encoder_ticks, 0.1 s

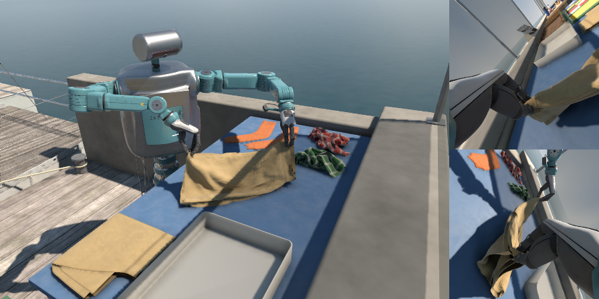R joints 115 20 -100 99 83 -44 5, 526 50 175, 27 -2 -96, 23 97 4, 0, tips 15 33 125, 21 47 125, 4 48 126. L joints 88 79 -74 94 87 -39 -1, 599 435 174, 29 -5 -96, -92 27 -29, 3, tips 14 -31 125, 22 -49 125, 4 -49 125. Torso joints 230. Base. Camera 1627 -167 752, -85 27 -46, 32 95 -3
3357,2271,906,3175,2995,1550,2106,0,15,33,125,21,47,125,4,48,126,3049,2946,1206,3119,3042,1603,2031,3,14,-31,125,22,-49,125,4,-49,125,230,0,0,2048

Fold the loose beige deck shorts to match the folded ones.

3337,2270,899,3205,2968,1560,2146,0,20,71,107,18,24,112,5,35,118,3023,2984,1197,3153,3043,1622,2038,0,20,-72,106,17,-24,112,5,-38,118,230,0,0,2048
